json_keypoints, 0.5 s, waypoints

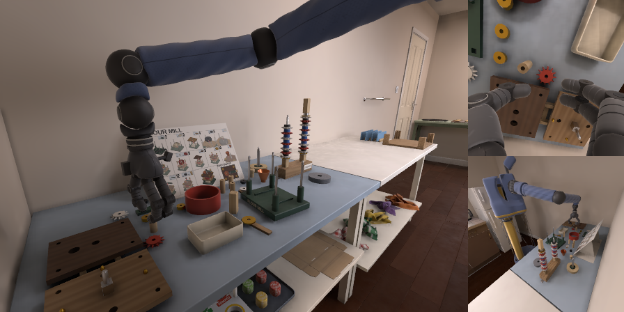R 727 -532 89, -1 0 -100, -62 78 1, 51, tips 0 -38 161, 15 35 162, -15 36 162. Base. Camera 608 9 376, -19 -95 -25, -98 20 -1
{"arm": {"points": [728.7, -532.2, 208.6, 749.2, -559.7, 88.3, 705.3, -504.1, 89.0], "thumb": [0.0, -37.7, 160.7], "index": [15.2, 35.5, 162.3], "middle": [-15.2, 35.7, 162.3]}, "base": [0.0, 0.0, 0.000]}

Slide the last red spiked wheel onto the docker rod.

{"arm": {"points": [728.4, -533.1, 186.7, 749.7, -560.3, 66.5, 706.0, -504.8, 66.9], "thumb": [0.0, -37.3, 161.4], "index": [15.2, 35.8, 162.4], "middle": [-15.2, 36.5, 162.4]}, "base": [0.0, -0.1, 0.000]}
